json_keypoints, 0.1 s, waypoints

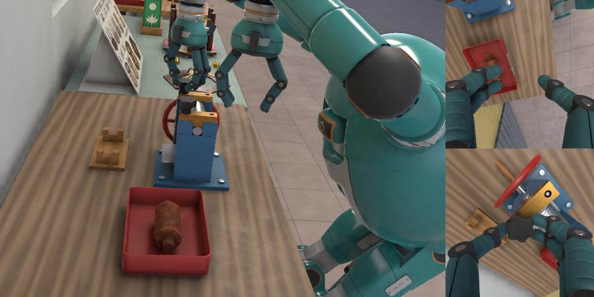R 505 -60 204, 0 0 -100, -73 68 0, 29, tips 0 -23 145, 12 23 146, -12 22 146. L 406 207 270, 1 0 -100, -95 31 -1, 49, tips 0 34 145, 12 -32 147, -12 -32 146. Base. Camera 580 1059 590, -15 -89 -44, -99 10 12
{"right": {"points": [504.6, -60.0, 324.0, 522.7, -76.5, 204.0, 486.9, -43.0, 204.0], "thumb": [0.0, -23.5, 145.4], "index": [11.5, 23.3, 146.3], "middle": [-11.5, 22.1, 146.5]}, "left": {"points": [405.4, 206.7, 390.2, 373.2, 217.5, 270.0, 439.1, 196.4, 270.4], "thumb": [0.0, 34.0, 145.2], "index": [11.5, -32.4, 146.8], "middle": [-11.5, -32.1, 146.4]}, "base": [0.0, 0.0, 0.000]}

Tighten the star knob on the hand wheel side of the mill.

{"right": {"points": [503.2, -60.6, 325.3, 505.1, -76.7, 205.2, 501.0, -43.1, 205.4], "thumb": [0.0, 1.3, 135.4], "index": [11.5, 6.7, 140.4], "middle": [-11.5, 3.2, 140.5]}, "left": {"points": [405.8, 207.7, 390.1, 373.4, 218.1, 269.9, 439.1, 196.8, 270.2], "thumb": [0.0, 33.9, 145.2], "index": [11.5, -32.9, 145.9], "middle": [-11.5, -32.2, 146.3]}, "base": [0.1, -0.1, 0.000]}
